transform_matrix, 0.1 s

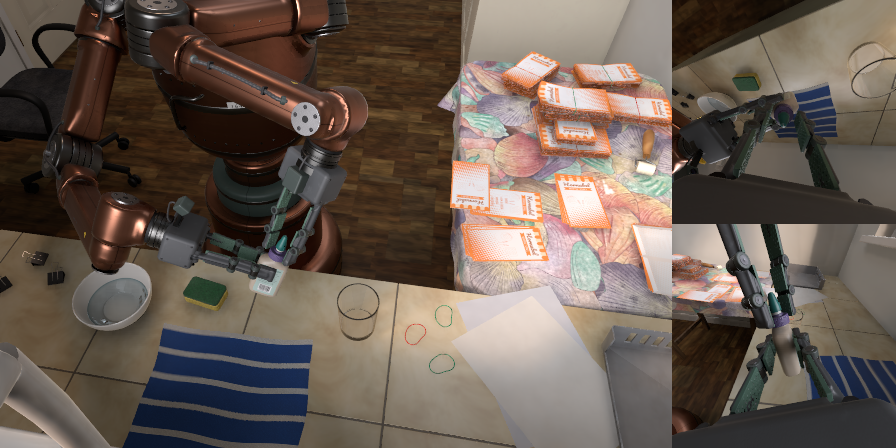R 613 224 162, -3 93 -37, 93 17 33, 29. L 593 255 202, 37 -33 -87, 56 83 -8, 41. Camera 1136 456 925, -64 -12 -76, -17 99 -1
right matrix: -0.372 0.928 -0.031 0.613 0.337 0.166 0.927 0.224 0.865 0.334 -0.374 0.162; gripper: 0.029
left matrix: -0.742 0.558 0.371 0.593 0.454 0.826 -0.334 0.255 -0.493 -0.080 -0.867 0.202; gripper: 0.041

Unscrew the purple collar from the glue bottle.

right matrix: -0.373 0.927 -0.031 0.613 0.335 0.166 0.927 0.223 0.865 0.336 -0.373 0.163; gripper: 0.024
left matrix: -0.681 0.631 0.372 0.593 0.537 0.775 -0.334 0.255 -0.499 -0.027 -0.866 0.203
